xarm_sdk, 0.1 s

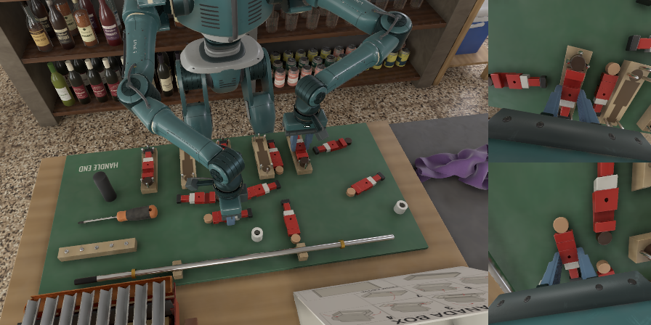R 592 -120 845, 0 0 -100, -100 9 0, 29. L 432 127 871, 0 0 -100, -10 -100 0, 29. Base. Camera 1049 -197 1655, -60 15 -79, 24 97 0
right.set_servo_cartesian([592.1, -120.4, 844.7, -180.0, 0.1, -95.2])
right.set_gripper_position(226)
left.set_servo_cartesian([431.6, 126.7, 870.8, 179.9, 0.2, -5.7])
left.set_gripper_position(226)
base.move(0.0, 0.0, 0.0)

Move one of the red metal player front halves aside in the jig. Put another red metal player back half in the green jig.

right.set_servo_cartesian([591.8, -120.9, 844.7, -180.0, 0.1, -95.2])
right.set_gripper_position(2)
left.set_servo_cartesian([431.5, 126.7, 864.8, 179.9, 0.1, -5.7])
left.set_gripper_position(0)
base.move(0.1, 0.0, 0.0)
